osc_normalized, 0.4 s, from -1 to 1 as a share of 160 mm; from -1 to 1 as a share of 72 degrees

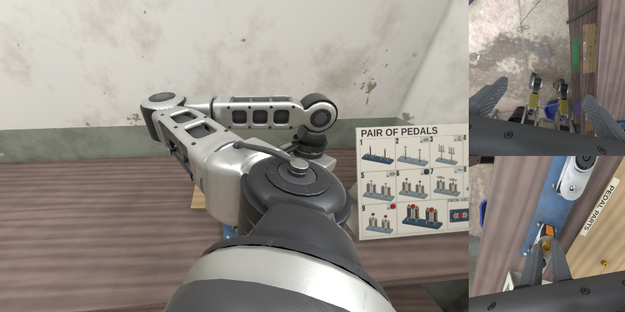R 8 -464 136, 0 0 -100, 82 -58 0, 14. L 452 109 357, 0 0 -100, 0 -100 0, 110. Base. Head -74 32. Camera 64 -87 460, 23 -82 -52, -96 -27 0

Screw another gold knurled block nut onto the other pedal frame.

[0.000, 0.000, 0.000, -0.001, -0.002, -0.001, 0.48, 0.000, 0.000, 0.000, 0.000, 0.000, 0.000, -1.00, 0.000, 0.000, 0.000, 0.000, 0.000]
